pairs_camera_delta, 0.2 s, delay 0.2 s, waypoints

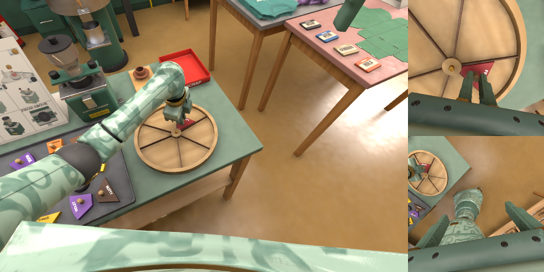R 220 -131 213, 0 53 85, 100 6 -4, 110. L -80 -60 680, 4 42 91, 28 -87 39, 13. Base. Camera 1397, 0 -53 -85

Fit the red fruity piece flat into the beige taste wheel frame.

R: position x=+0 y=+0 z=+0 rotation rx=+0.1 ry=+0.1 rz=+0.1 | L: position x=-1 y=+0 z=+1 rotation rx=-0.6 ry=+0.4 rz=+0.3 grip=+12 | base forward=+0 left=+0 turn_left=+0.0
